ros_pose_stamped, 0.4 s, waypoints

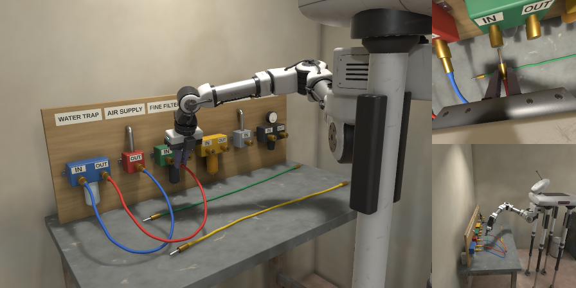R 798 104 157, 35 0 -94, 0 -100 0, 14. Base. Camera -156 637 488, 79 -56 -24, -59 -81 -4
pose: {position: {x: 0.7978, y: 0.1045, z: 0.1568}, orientation: {x: 0.984, y: -0.002, z: 0.176, w: 0.001}}
gripper: {position: 0.0142}
base: {forward: 0.0000, left: 0.0000, turn_left: 0.000}

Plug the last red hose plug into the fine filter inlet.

pose: {position: {x: 0.8089, y: 0.1054, z: 0.1580}, orientation: {x: 0.985, y: -0.004, z: 0.174, w: 0.001}}
gripper: {position: 0.0002}
base: {forward: 0.0001, left: 0.0000, turn_left: 0.000}
